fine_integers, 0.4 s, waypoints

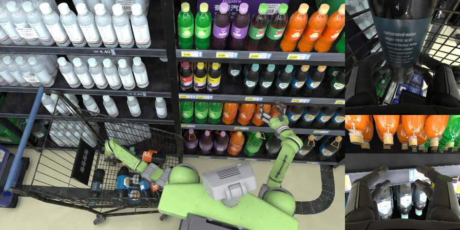R 605 -121 1041, 85 47 -25, -48 88 0, 60, tips 18 -38 147, 18 38 147, -18 37 147, -18 -37 147. L 303 792 575, 16 40 -90, -93 -25 -28, 52, tips 18 32 146, 18 -36 146, -18 -38 146, -18 34 146. Base. Camera -250 86 2432, 43 17 -88, 27 -96 -5
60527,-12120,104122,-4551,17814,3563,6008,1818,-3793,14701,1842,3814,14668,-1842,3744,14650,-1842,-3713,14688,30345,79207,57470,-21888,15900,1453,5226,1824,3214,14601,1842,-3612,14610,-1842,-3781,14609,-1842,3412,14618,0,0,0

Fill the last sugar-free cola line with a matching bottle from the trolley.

60527,-12164,104098,-4548,17813,3570,5996,1814,-3773,14699,1842,3778,14665,-1842,3771,14654,-1842,-3705,14694,29742,77632,65139,-21922,15929,1380,3742,1823,-147,13167,1842,1463,12329,-1842,1400,12332,-1842,-1472,12279,-7,-6,-4
